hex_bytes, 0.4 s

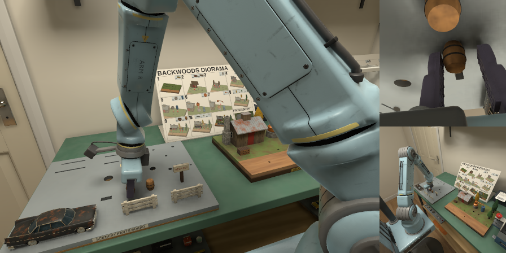R -166 332 423, -16 98 -5, 29 0 -96, 32. Base. Camera 370, -1 39 92, 100 3 0

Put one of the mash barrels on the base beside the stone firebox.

800800800800800800BB6800800800
